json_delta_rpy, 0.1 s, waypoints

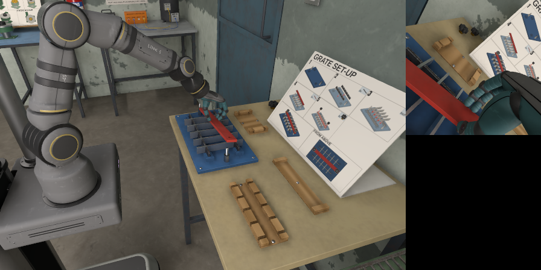R 513 139 949, 0 -1 -100, 100 0 0, 21, tips 11 22 104, 19 54 105, 5 56 105. Base. Camera 261 -592 1408, 23 79 -57, 96 -28 -1

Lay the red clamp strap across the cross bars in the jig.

{"arm": {"position": {"x": -3.1, "y": 7.5, "z": -7.1}, "rotation": {"roll": 0.7, "pitch": 0.1, "yaw": -0.5}, "grip": 0.01, "thumb": {"thumb_x": 2.9, "thumb_y": 14.2, "thumb_z": -3.7}, "index": {"index_x": -0.5, "index_y": -5.8, "index_z": -1.6}, "middle": {"middle_x": 0.0, "middle_y": -7.2, "middle_z": -2.6}}, "base": {"forward": -0.3, "left": 0.9, "turn_left": 0.0}}
